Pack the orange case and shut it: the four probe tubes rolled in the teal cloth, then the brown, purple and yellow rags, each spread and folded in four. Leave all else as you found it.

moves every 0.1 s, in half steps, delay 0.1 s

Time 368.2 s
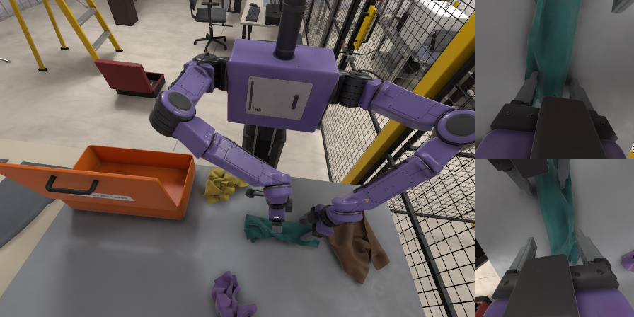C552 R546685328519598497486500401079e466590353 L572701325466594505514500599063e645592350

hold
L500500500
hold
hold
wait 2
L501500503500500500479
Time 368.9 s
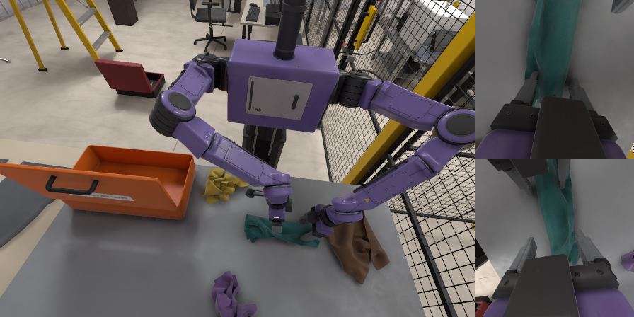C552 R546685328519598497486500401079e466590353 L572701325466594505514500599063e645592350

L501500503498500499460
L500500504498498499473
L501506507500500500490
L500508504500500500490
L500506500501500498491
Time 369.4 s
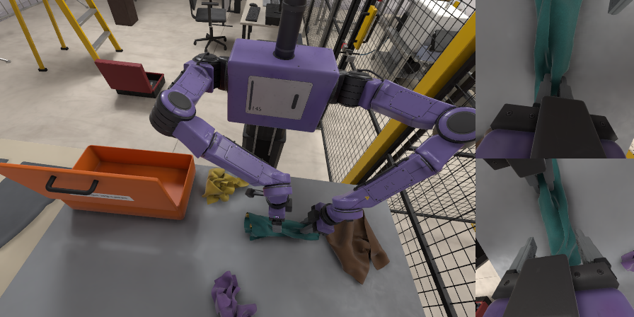C552 R546685328519598497486500401079e466590353 L572701326466594504513501599017e646592350

L500504500501500498492
L500504500501500498492
hold
hold
hold
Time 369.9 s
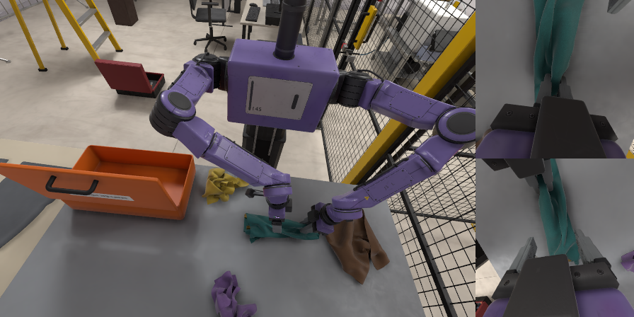C552 R546685328519598497486500401079e466590353 L572701326466594504513500599016e646592350

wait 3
L500500500
L500494500
L500490500
L498486499
L497486501
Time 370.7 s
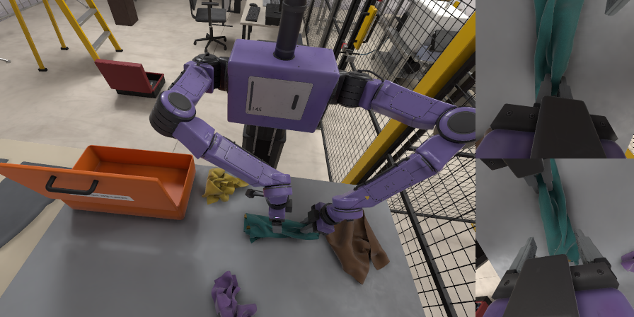C552 R546686328519598497486500401079e466590353 L572700326466594504514500599016e646591350

L497486501500502500500
hold
L500494500
hold
hold
hold
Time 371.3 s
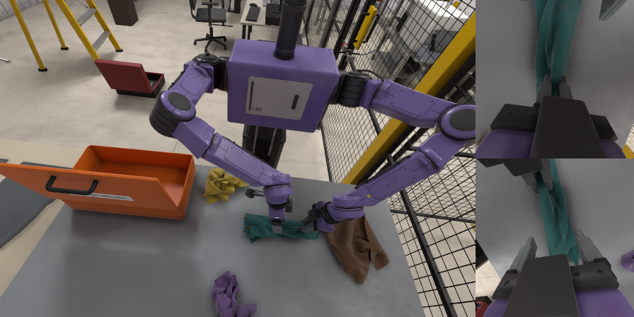C552 R546685328519598497486500401079e466590353 L572698326467594505514500599016e646590351

hold
L499498502
L500496500
L500492500
L497490501
L497486501501500498500
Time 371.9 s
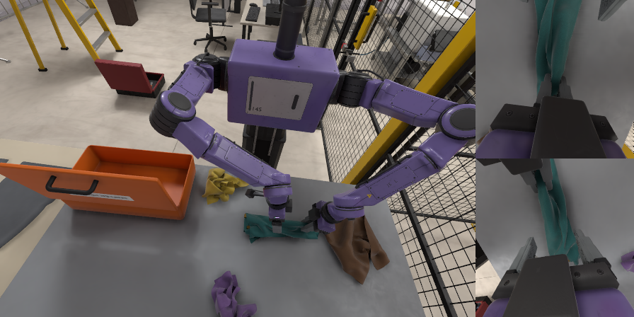C552 R546685328519598497486500401079e466590353 L572697326467594505514500599016e646589351

L497484501
L498482499499500497500
L497482501499500497500
L499482502499500497500
L499482502500500496500
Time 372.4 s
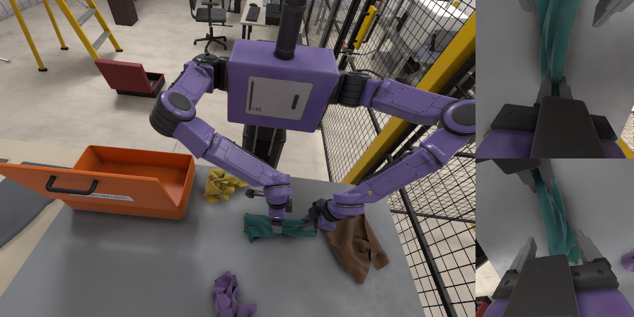C552 R546685328519598497486500401079e466590353 L572693326469595504514500599016e646587352

L499486502
L498488499
L498490499
hold
hold
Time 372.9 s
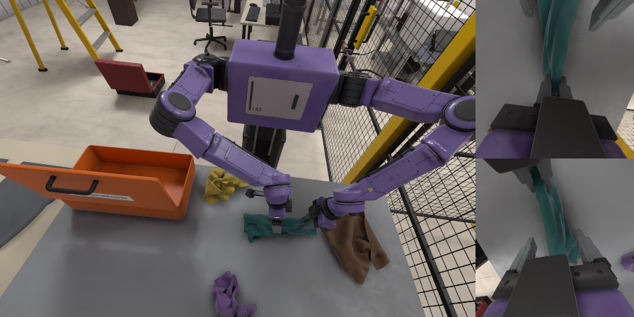C552 R546685328519598497486500401079e466590353 L571691326470595505514500599016e645584352

hold
hold
hold
R502502501
R504506502
R506512501
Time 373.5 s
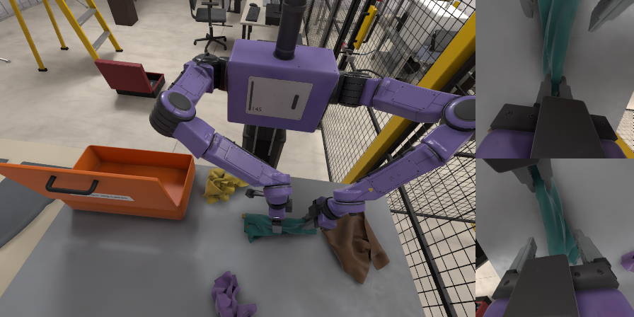C552 R546686328519598497486500401079e466591353 L571691326470595505514500599016e645584352

R511516501
R515522501
R517528502
R515534501
R513538502
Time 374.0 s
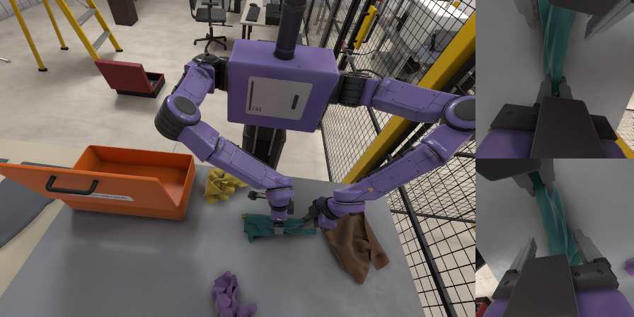C552 R548690328519598497486500401079e469593352 L571691326470595505514500599016e645584352

R509538500
R506538501e511530496 L499498502
R504532500500498500500 Le504502502
R503526499
R503518499
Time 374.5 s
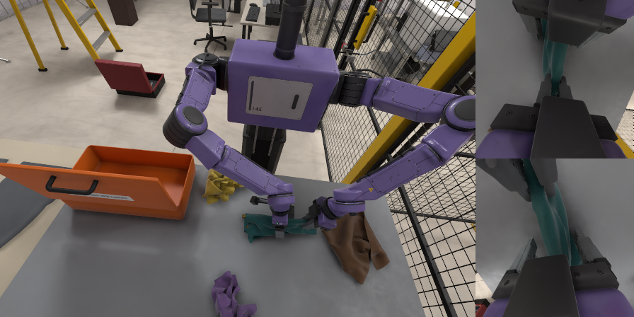C552 R550699328519598498486500401079e473600351 L571690326470595504514500599016e645584352

R502512501
hold
hold
hold
R500500500499500502486
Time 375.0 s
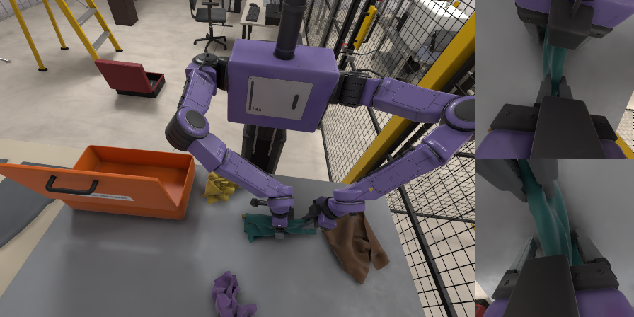C552 R551701328519598498486500401079e473601351 L571690326470595505514500599016e646584352

R500500500499502502472
hold
hold
hold
R499500502498500499486
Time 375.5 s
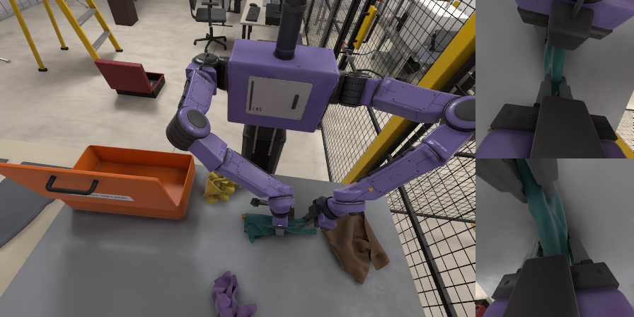C552 R551701328518598497486500401051e474601351 L571690326470595505514500599016e646584352

hold
hold
hold
R500500500500500500490
R500500500500500500490
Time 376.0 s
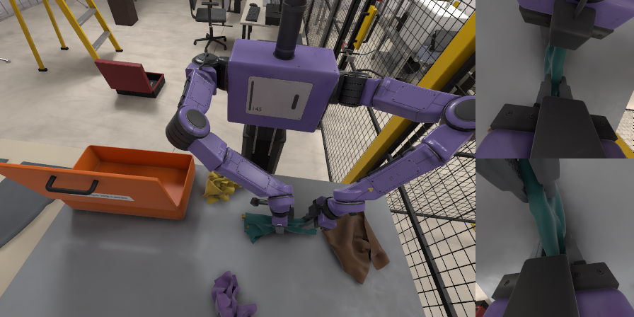C552 R551701328519598496486499401028e474600351 L571690326470595505514500599016e646584352

R499500502500500500495
hold
hold
L502498501500500500500
R500500500500500500490
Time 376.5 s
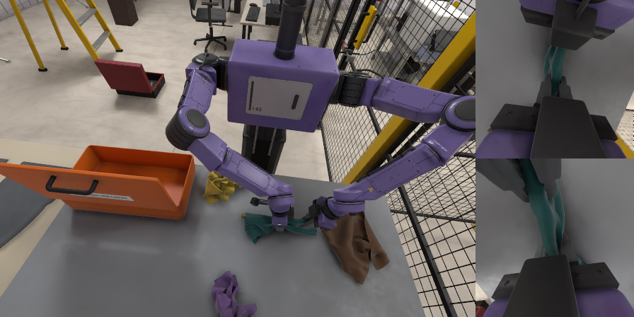C552 R551701328519598496486499401023e474600351 L571690326470595504514500599016e646584352

R500500500500500500490
R500500500500500500491 L499500502
R500500500500500500491
R500500500500500500491
hold
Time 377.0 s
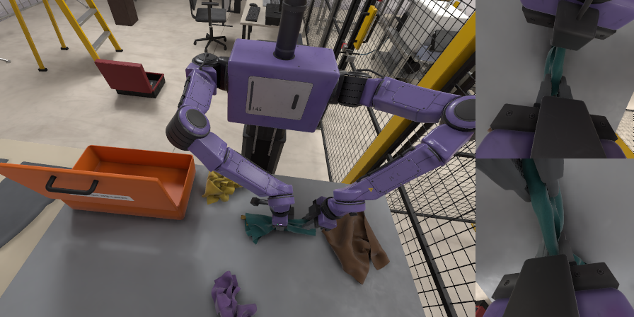C552 R551701328519598496486499401018e474600351 L571690326471595504514500599016e645584352

hold
hold
hold
L499500502500500500530
hold
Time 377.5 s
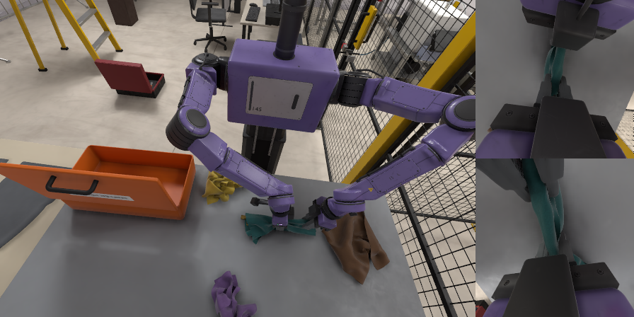C552 R551701328519598496486499401018e474600351 L571690326471595504514500599031e645584352

hold
R499498502
L503498499
L507496499
L516490499500500500504
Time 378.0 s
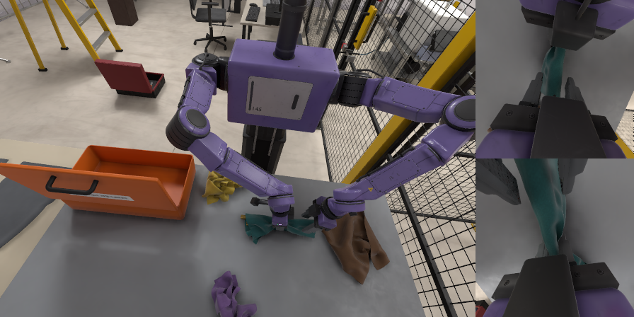C552 R551701328519598496486499401018e474600351 L572690326471595504514500599046e645584352

L525484499
L538478496500500500508
L550472493e545504544
L559470493499500497513e549508550
L566472492
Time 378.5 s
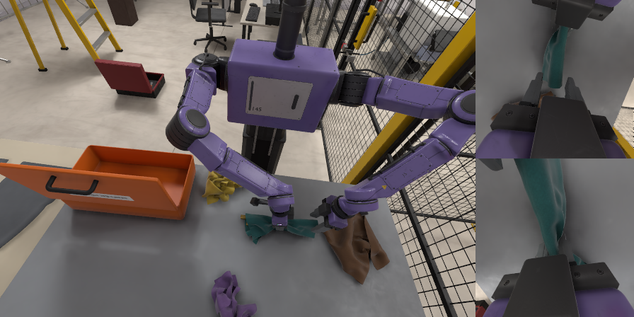C552 R551701328519598497486499401018e474600351 L579686325471595504514500599059e652584358

L568476493500500496506
L569480491500500496500
L564484491500500496504
L557488492500500496500
L545492495
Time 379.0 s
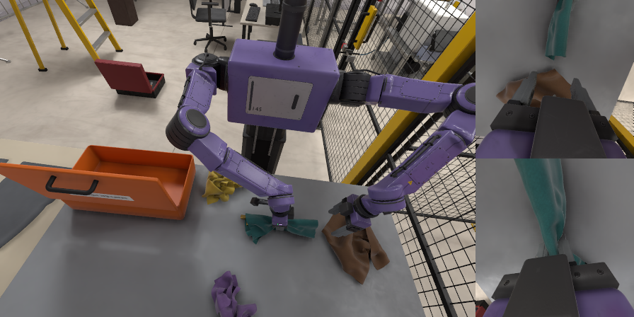C552 R551701328519598496486499401018e474600351 L594681323473596503514500599069e662587370

L529496496
L517498497
hold
L503500499501500498500
hold
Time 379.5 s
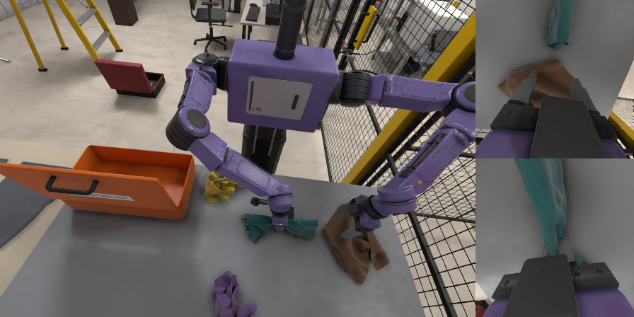C552 R551701328519598496486499401018e474600351 L600680322474596504514500599069e665588375

hold
hold
R500496500502500501500
R500494500501500503500
R497488501501500507500
R497484501502500510500
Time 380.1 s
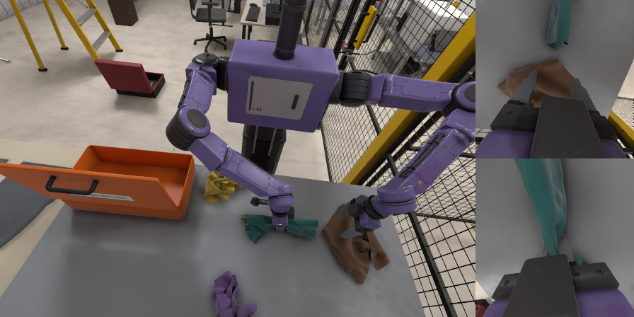C552 R551701328518598497486500401018e475599351 L600680322474597504514500599069e665588374

R497478501504500515500
R496470503503500517500
R496466503504500515500
R496466505503500512500
R497468505502500510500
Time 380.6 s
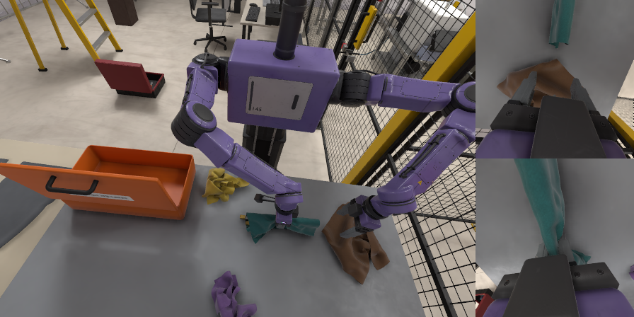C552 R550695329507600499486500401018e479594351 L600680322474597504514500599069e665588374

R497468505501500507500
R497468505502500505500e499486502
R497468505502498505500
R497472505
R498476504500500504500
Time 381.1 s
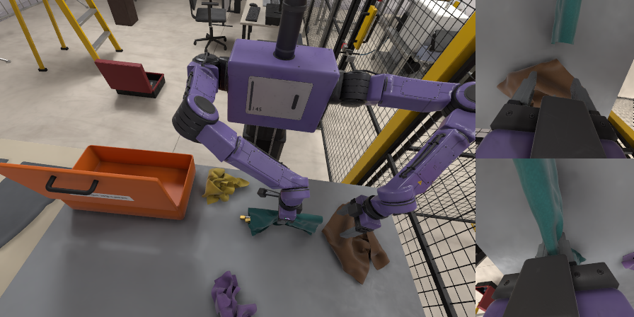C552 R550689330502600500486501401018e480591352 L600680322474597504514500599069e665588374

R499484502
R499488502
hold
hold
hold
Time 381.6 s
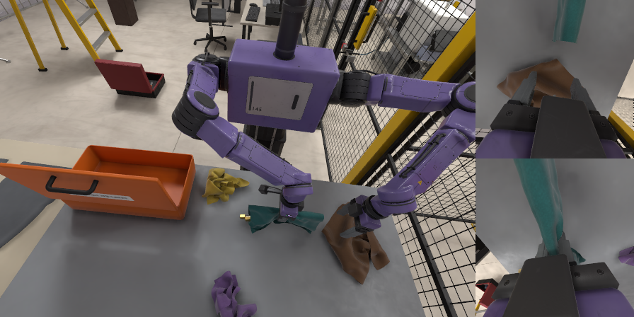C552 R549685330500600500486500401018e480589352 L600680322474597504514500599069e665588374

hold
hold
hold
hold
hold
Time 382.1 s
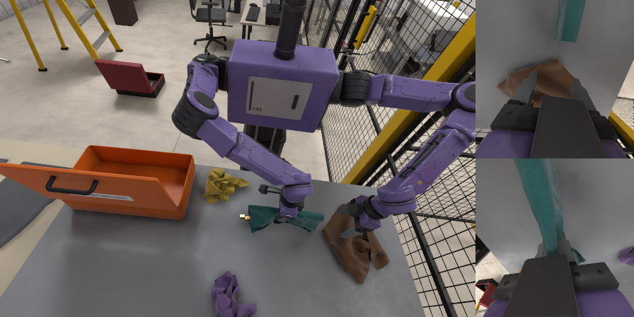C552 R549685330500600500486500401018e480589352 L600680322474597504514500599069e665588374

hold
hold
hold
hold
hold
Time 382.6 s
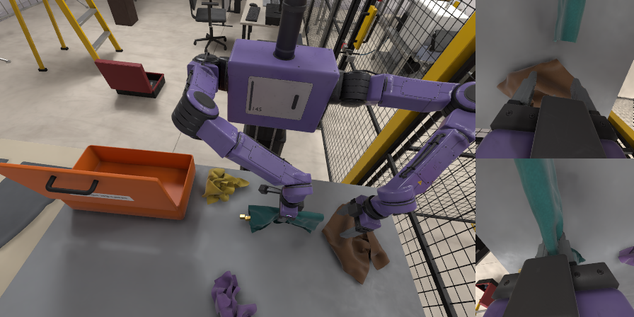C552 R549685330500600500486500401018e480589352 L600680322474597504514500599069e665588374

hold
hold
R496492503
R494484504
R488470510
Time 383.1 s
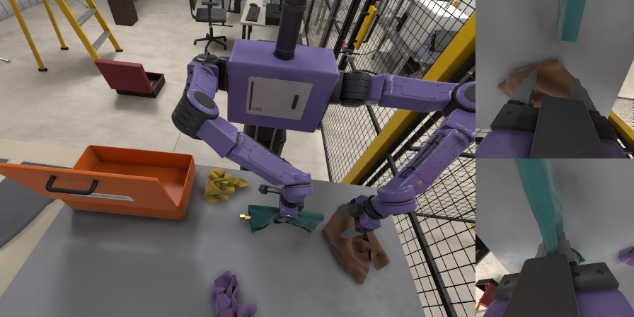C552 R549685330500600500486500401018e479588352 L600680322474597504514500599069e665588374

R484456514
R475438519
R468424525e455450518
R462418528
R458418531
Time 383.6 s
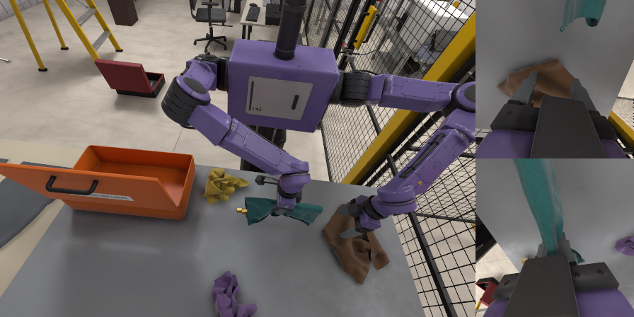C552 R545675334501600500486500401018e474580354 L600680322474597504514500599069e665588374

R448424533
R440434536e434456535
R431446537
R424456538501498503500
R418468540
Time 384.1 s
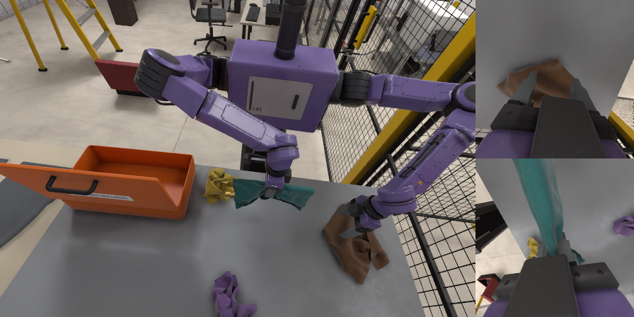C552 R533659341501600500486500401018e459569362 L600680322474597504514500599069e665588374

R415476541e416488550
R414482540
R411484537502498501500
R408486533
R407490531
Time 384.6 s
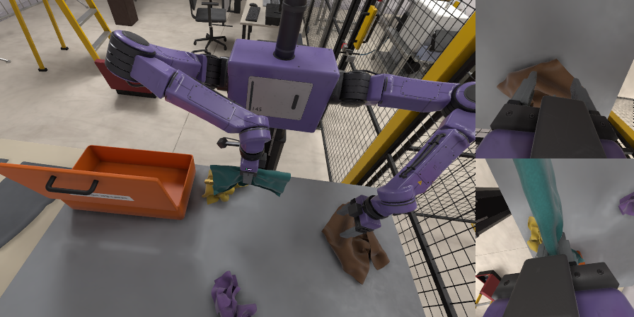C552 R513653350501600500488500401018e436566377 L600680322474597504514500599069e665588374

R406492528501498503500e418524573
R406494523
R405496521
R404500518
R404500518
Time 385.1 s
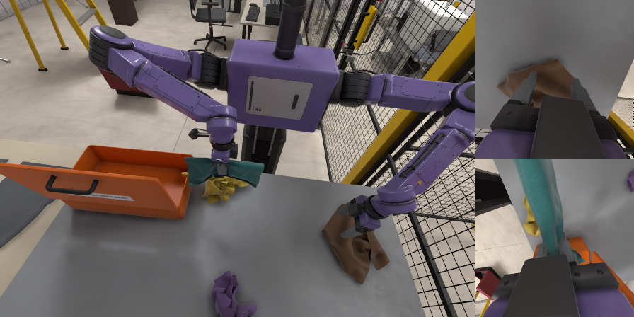C552 R494652356501600500488500401018e422572392 L600680322474597504514500599069e665588374

R404500518501498503500e439572597
R404500518
R404500518
R404500518501498503500
R404500518
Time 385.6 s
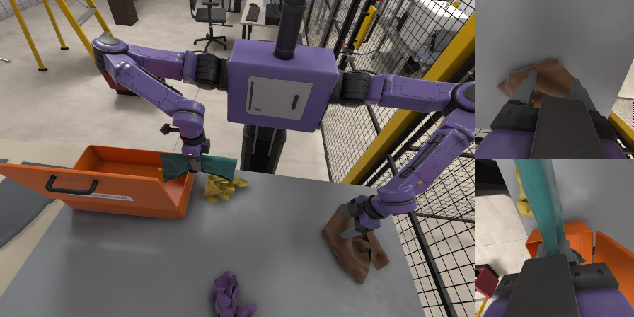C552 R472652360501600500489500401018e409589414 L600680322474597504514500599069e665588374

R404500518
R404500518
R404500518
R404500518501498503500
R403500517
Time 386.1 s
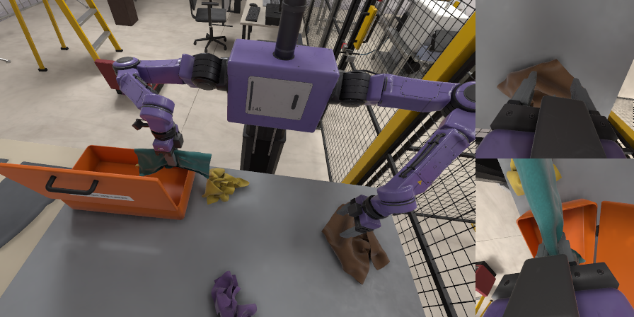C552 R451652364501600499490500400018e408614434 L600680322474597504514500599069e665588374

R403500517
R403500517
R404502518
R404504518503498504500e515516529
R404506518e512508526
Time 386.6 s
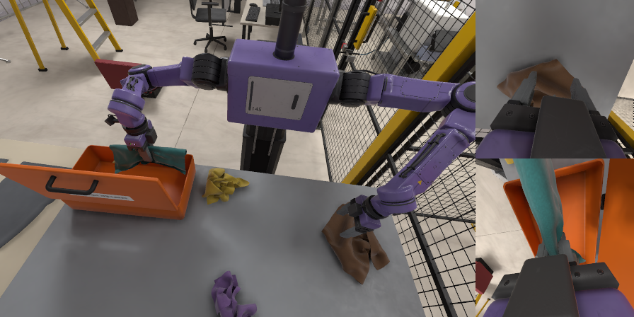C552 R428652368501600499491499400018e414626446 L600680322474597504514500599069e665588374

R403510517e509502527
R405512516e508504520
R405516516e509512513
R408518515e507512508
R420520514e505508507
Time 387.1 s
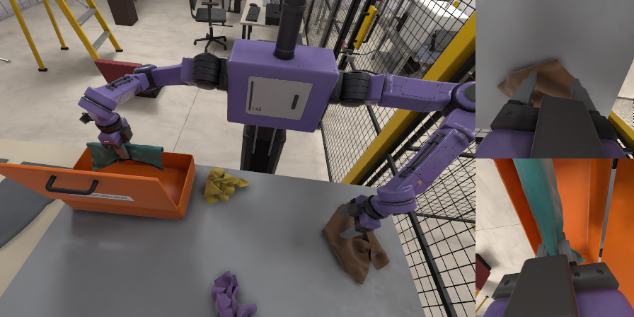C552 R407655371501600500492500400018e416628450 L600680322474597504514500599069e665588374

R434516512e503504504
R454510509e502504501
R471506506e501504498
R486502502e500502500
hold
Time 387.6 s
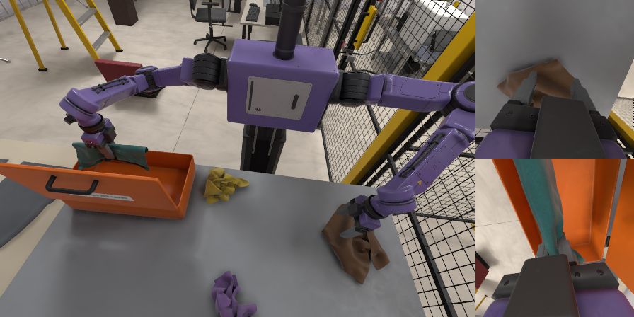C552 R395658373500600500492500400018e417629450 L600680322474597504514500599069e665588374

hold
hold
hold
R500500500
R500506500
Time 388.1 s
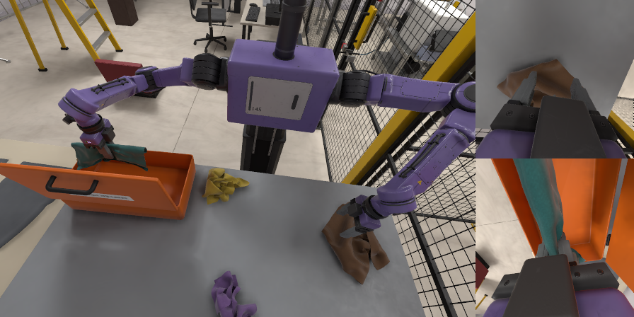C552 R394658373500600500492500400018e417629450 L600680322474597504514500599069e665588374

R502514501
R502522501
R502530501
R502538501
R502542501
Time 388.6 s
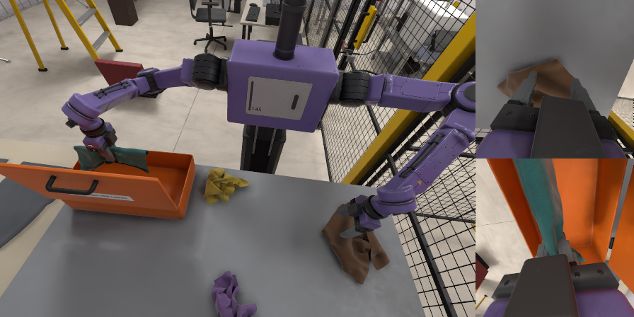C552 R394663374500600501492501400018e418631450 L600680322474597504514500599069e665588374

R500544500
R502544501e520534501
R502544501
R502544501
R502544501
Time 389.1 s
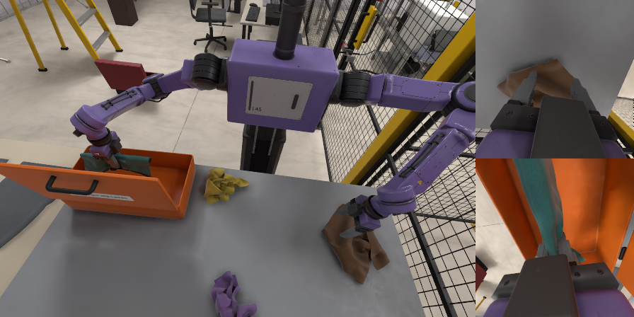C552 R394673374500600501492501400018e421637450 L600680322474597504514500599069e665588374

R502542501
R503542499497500501500
R502542496e509510504
R499542493497500501500e505506503
R498540486495498502500e500500500
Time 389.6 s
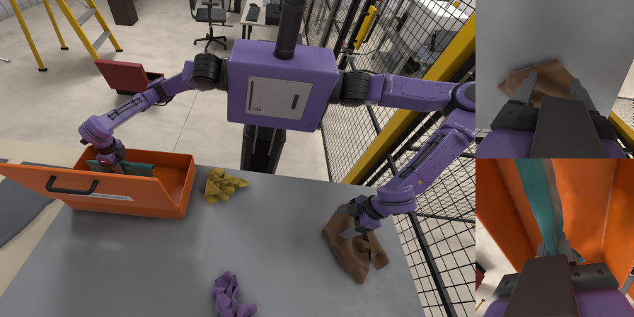C552 R395684373500600500492500400018e425642451 L600680322474597504514500599069e665588374

R498536477491498500500e496498498
R498532468488500501500e498502495
R498528463486500502500e496500494
R497524461483500503500e498500495
R498524459481500502500e501504494
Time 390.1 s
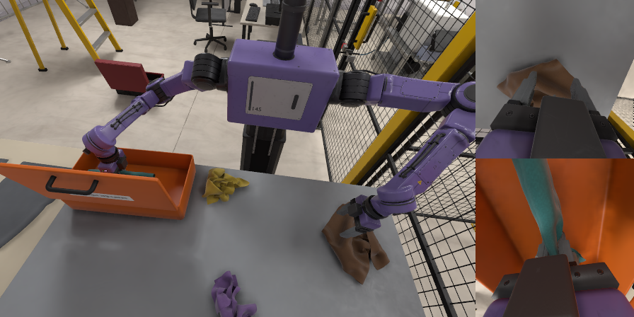C552 R394693366500600491492491401018e424642449 L600680322474597504514500599069e665588374

R499520457479500501500e500504496
R499520457479500501500e499502497
R497516461481500502500e500502496
R498512468483500503500
R498506477
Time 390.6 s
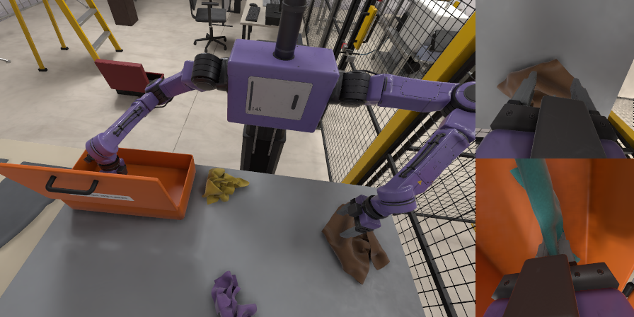C552 R393697357498597478492477403018e424643448 L600680322474597504514500599069e665588374

R500504487493500501500e497498501
R499500493496500500500e495492502
hold
R501498498
hold
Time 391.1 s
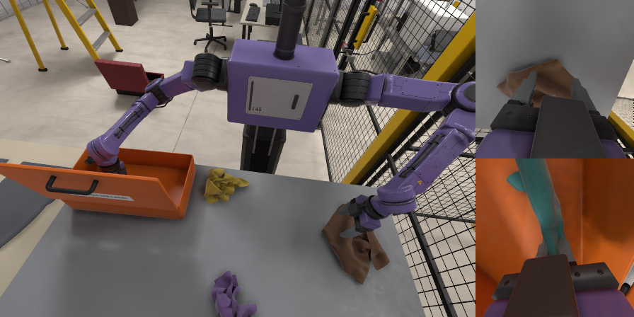C552 R393698355498597474492474404018e424642448 L600680322474597504514500599069e665588374

hold
hold
hold
hold
hold
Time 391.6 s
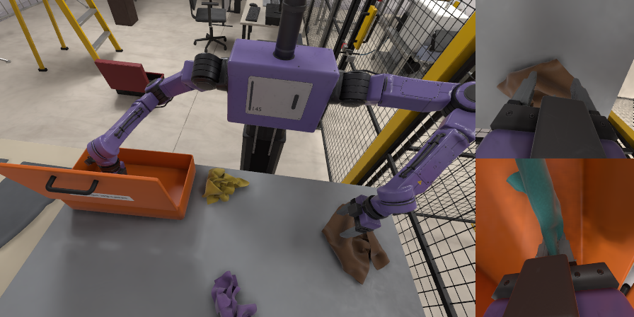C552 R393698355498597474492474404018e424642448 L600680322474597504514500599069e665588374

hold
hold
hold
hold
hold
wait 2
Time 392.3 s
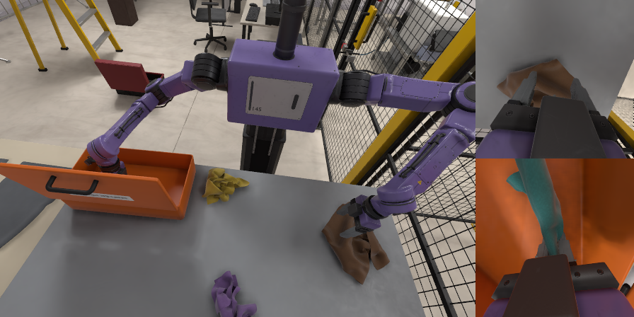C552 R393698355498597474492474404018e424642448 L600680322474597504514500599069e665588374

hold
hold
hold
hold
hold
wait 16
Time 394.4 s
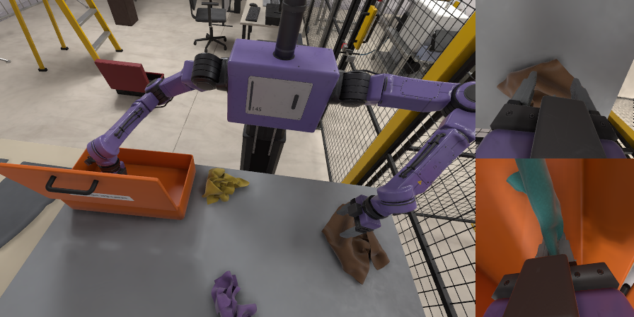C552 R393698355498597474492474404018e424642448 L600680322474597504514500599069e665588374

hold
hold
hold
hold
hold
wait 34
